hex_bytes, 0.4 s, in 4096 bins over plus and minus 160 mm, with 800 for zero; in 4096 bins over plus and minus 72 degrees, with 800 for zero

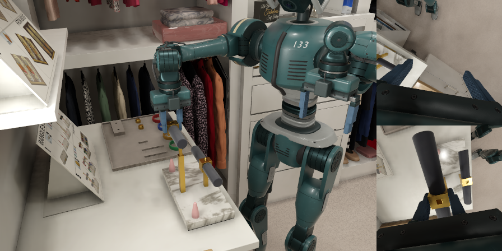R -67 457 884, -1 100 1, 95 1 32, 36. L 330 375 735, 0 100 0, 64 0 -76, 110. Base. Camera 710, -2 46 89, 100 4 0

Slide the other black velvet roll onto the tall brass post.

6A789D83D7FA7FF801FE6800800800800800800000800800800
